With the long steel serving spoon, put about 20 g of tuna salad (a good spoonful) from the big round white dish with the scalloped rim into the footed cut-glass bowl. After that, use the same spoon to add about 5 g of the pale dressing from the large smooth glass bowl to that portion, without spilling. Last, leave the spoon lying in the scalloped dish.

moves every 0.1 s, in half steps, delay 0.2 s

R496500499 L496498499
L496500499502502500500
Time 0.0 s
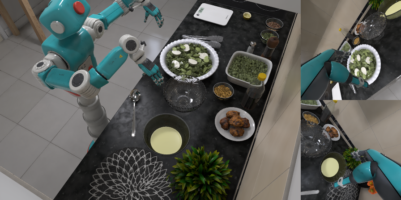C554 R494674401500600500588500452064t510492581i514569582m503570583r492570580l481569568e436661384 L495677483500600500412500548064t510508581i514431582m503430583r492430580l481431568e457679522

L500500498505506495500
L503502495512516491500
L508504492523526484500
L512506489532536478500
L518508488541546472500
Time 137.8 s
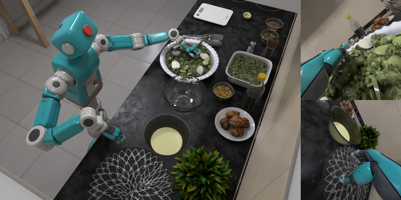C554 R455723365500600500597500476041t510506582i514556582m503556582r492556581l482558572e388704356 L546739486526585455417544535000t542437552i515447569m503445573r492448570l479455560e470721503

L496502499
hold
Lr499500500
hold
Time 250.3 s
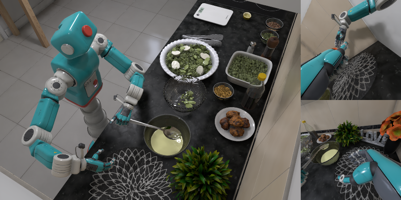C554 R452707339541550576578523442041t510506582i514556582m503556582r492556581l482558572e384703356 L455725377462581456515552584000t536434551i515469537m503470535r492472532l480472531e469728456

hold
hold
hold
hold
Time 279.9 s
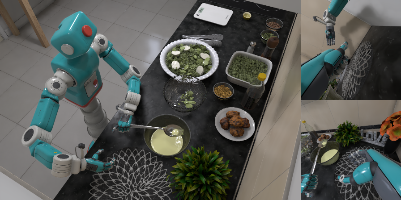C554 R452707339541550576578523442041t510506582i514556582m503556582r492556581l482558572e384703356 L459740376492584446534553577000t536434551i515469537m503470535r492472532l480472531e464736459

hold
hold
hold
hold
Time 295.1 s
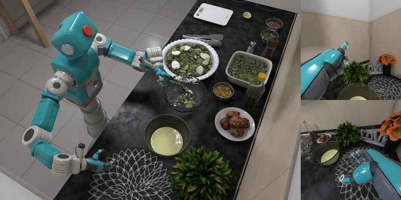C554 R452707339541550576578523442041t510506582i514556582m503556582r492556581l482558572e384703356 L501679392472542414423543546000t536434551i515469537m503470535r492472532l480472531e478714460

L526480517491494514500
L515486513494496508500
hold
hold
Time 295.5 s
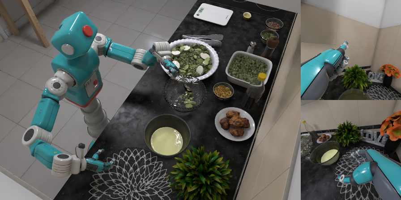C554 R452707339541550576578523442041t510506582i514556582m503556582r492556581l482558572e384703356 L509672395471530409415536539000t536434551i515469537m503470535r492472532l480472531e479709460

hold
hold
hold
L499498504
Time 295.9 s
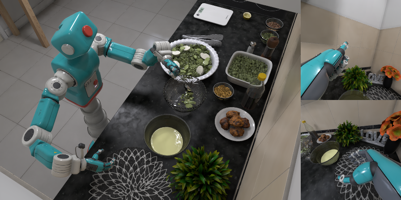C554 R452707339541550576578523442041t510506582i514556582m503556582r492556581l482558572e384703356 L509672395471529409415536538000t536434551i515469537m503470535r492472532l480472531e479709460

hold
hold
hold
hold
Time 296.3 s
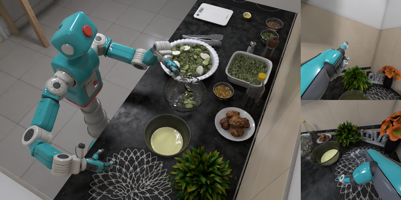C554 R452707339541550576578523442041t510506582i514556582m503556582r492556581l482558572e384703356 L509672395471529409415536538000t536434551i515469537m503470535r492472532l480472531e479709460

hold
hold
hold
hold
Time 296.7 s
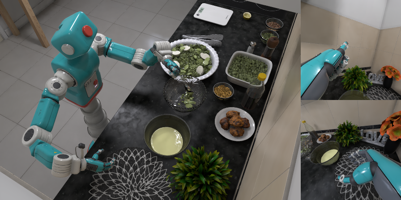C554 R452707339541550576578523442041t510506582i514556582m503556582r492556581l482558572e384703356 L509672395471529409415536538000t536434551i515469537m503470535r492472532l480472531e479709460

hold
L497500503
hold
hold
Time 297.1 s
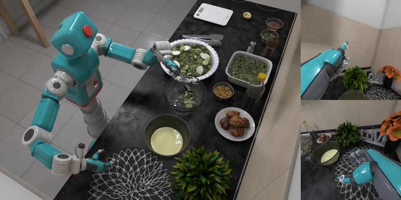C554 R452707339541550576578523442041t510506582i514556582m503556582r492556581l482558572e384703356 L509672395471529409415536538000t536434551i515469537m503470535r492472532l480472531e479709460

hold
hold
L497498505
hold
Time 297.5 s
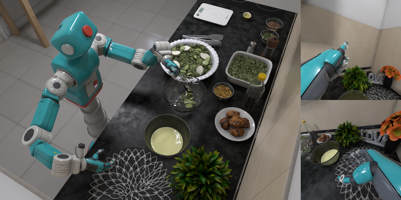C554 R452707339541550576578523442041t510506582i514556582m503556582r492556581l482558572e384703356 L509672395471529409415536538000t536434551i515469537m503470535r491472532l480472531e479709460

hold
hold
hold
hold
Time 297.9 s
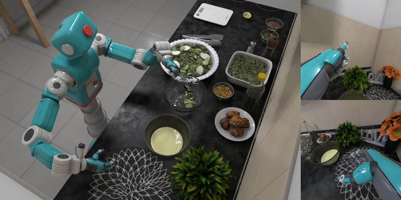C554 R452707339541550576578523442041t510506582i514556582m503556582r492556581l482558572e384703356 L509672395471529409415536538000t536434551i515469537m503470535r491472532l480472531e479709460

hold
hold
hold
hold
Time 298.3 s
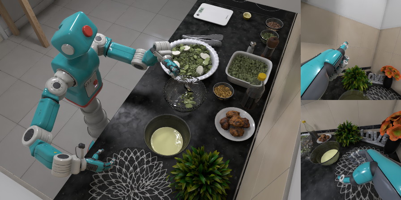C554 R452707339541550576578523442041t510506582i514556582m503556582r492556581l482558572e384703356 L509672395471529409415536538000t536434551i515469537m503470535r491472532l480472531e479709460

hold
hold
hold
hold
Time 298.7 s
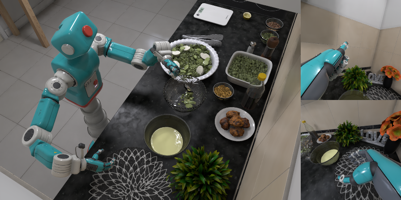C554 R452707339541550576578523442041t510506582i514556582m503556582r492556581l482558572e384703356 L509672395471529409415536538000t536434551i515469537m503470535r491472532l480472531e479709460

hold
hold
hold
hold
